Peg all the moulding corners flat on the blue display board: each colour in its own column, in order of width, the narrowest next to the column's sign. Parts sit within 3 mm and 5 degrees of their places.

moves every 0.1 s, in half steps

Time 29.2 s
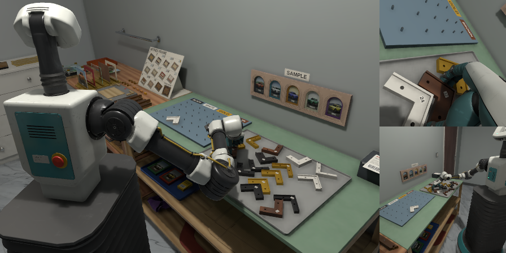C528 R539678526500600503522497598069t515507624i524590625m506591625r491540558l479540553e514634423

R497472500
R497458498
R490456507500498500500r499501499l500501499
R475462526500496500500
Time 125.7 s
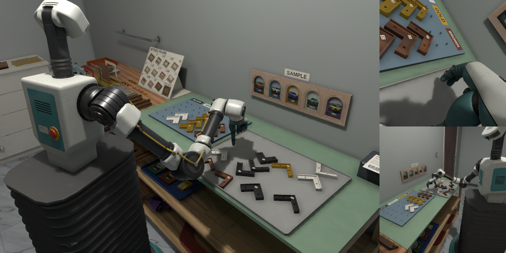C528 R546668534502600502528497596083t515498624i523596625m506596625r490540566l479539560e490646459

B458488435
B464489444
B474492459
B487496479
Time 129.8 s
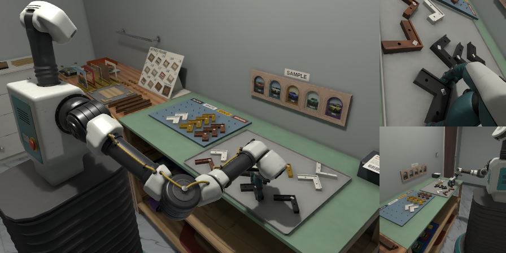C528 R554679459500600503503497600069t515506625i524590625m506590625r490540562l479540556e487624395

Rr500500497l500500498
Ri499481499r500500497l500500498
hold
Rr500501498l500501498
R497498500
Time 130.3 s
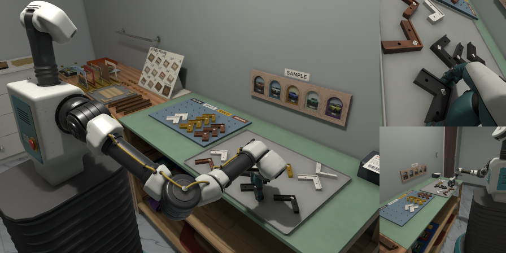C528 R554679459500600503503497600069t515506625i523589625m506590625r491541557l479541552e487624395

hold
Rr499501499l500501499
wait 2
R498486499r500502499
R498472499
R497448500
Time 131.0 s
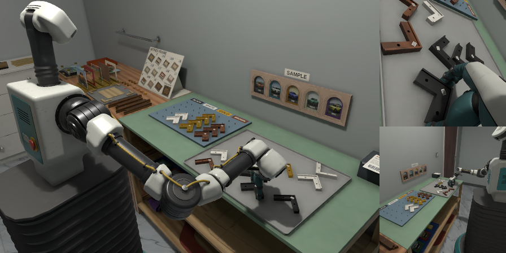C528 R554677459500600503503497600069t516506625i523589625m506590625r490543556l478542551e487622394

R496436499
R497452500
R497478500
hold
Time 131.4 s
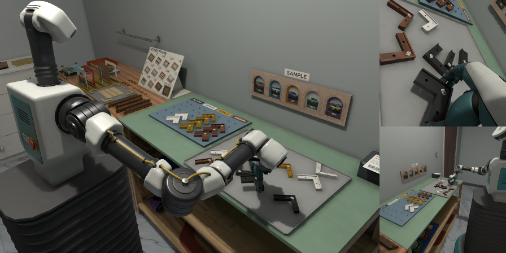C528 R554668459500600503503497600069t516506625i523589625m506590625r490543556l478542551e488616391

hold
hold
B501501503
B502505512
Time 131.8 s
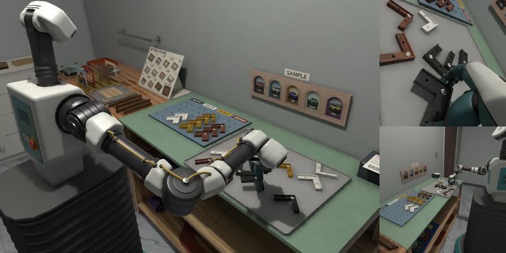C528 R554668460500600503503497600069t516506625i523589625m506590625r490543556l478542551e489616392

B505511525
B507517539
B510522552
B511527563
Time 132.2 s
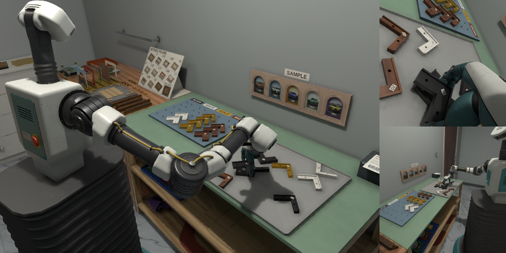C528 R549668488499600503491497599069t516506625i523589625m506590625r490543556l478542551e492616408

B513530570
B513532575
B514533579
B513533578
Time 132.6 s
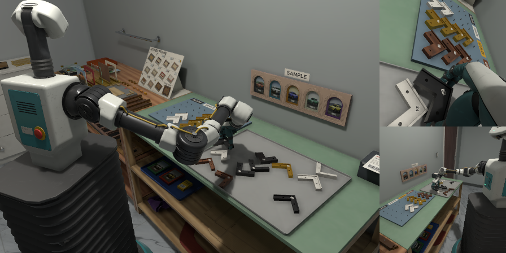C528 R532668536498600503469497595069t516506625i523589625m506590625r490543556l478542551e493616445

B513533576
B512531571
B512527564
B510522553
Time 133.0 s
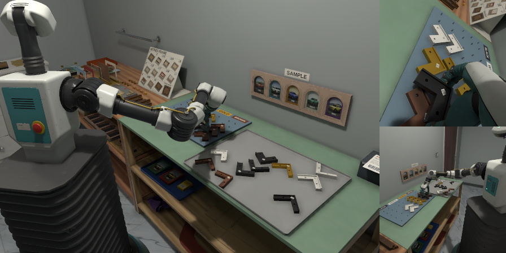C528 R507668575498600502451497587069t516506625i523589625m506590625r490543556l478542551e487616480

R501498496 B508518542
B505513530
B503507516
hold
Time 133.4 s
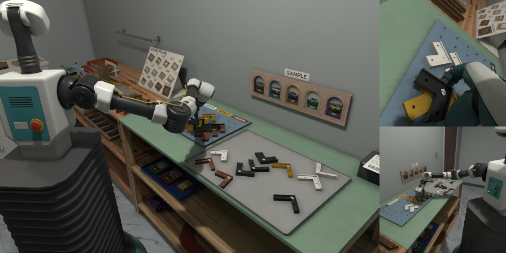C528 R496668589498600502445497583069t516506625i523589625m506590625r490543556l478542551e482616495

hold
hold
hold
hold
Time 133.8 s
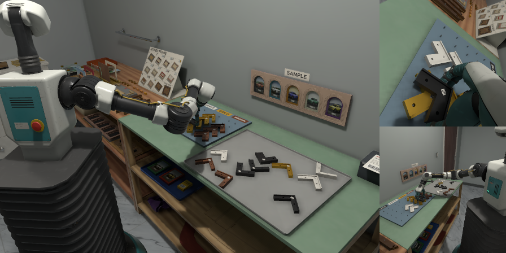C528 R497669588498600502445497583069t516506625i523589625m506590625r490543556l478542551e482616495

R488494519500506500500
R480494540500514500500
R466494564500522500500
R458494581501528498500
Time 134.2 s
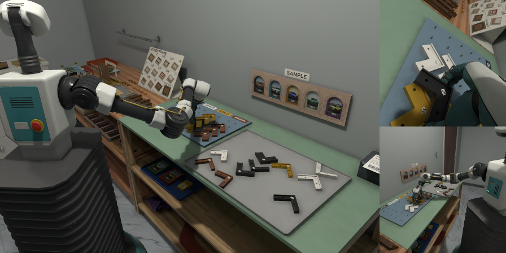C528 R492668598498600502454497589069t516506625i523589625m506590625r490543556l478542551e478624500

R452496589501530498500t501537493m501482497
R451496591501532498500
R452496589500532500500
R450496588500532500500
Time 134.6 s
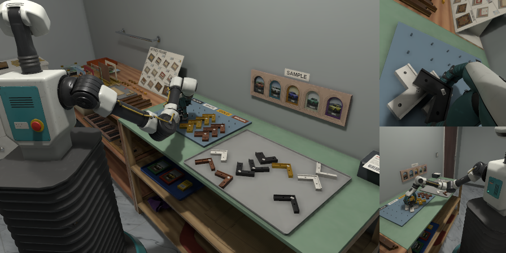C528 R483668616498600503475497597069t514506624i524589625m507590625r490543556l478542551e464638518

R449496587500532497500
R447496585500534497500
R444496586501534498500t503537494i498481499m499481497
R445498581501532498500
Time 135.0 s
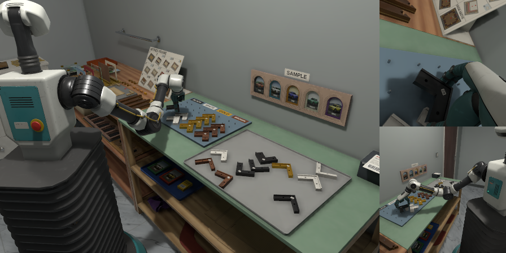C528 R472668634499600503498497600069t514506624i524589625m507590625r490543556l478542551e446643537

R453504567500528497500
R464510550500522497500
R479512527501512498500
R491508508t504537494
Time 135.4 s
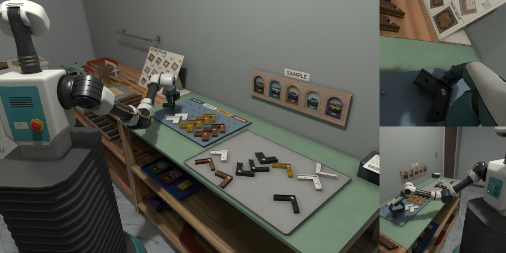C528 R466670643500600503511497599069t515506624i523589625m507590625r490543556l478542551e435641547

hold
hold
hold
R497506498500502500500
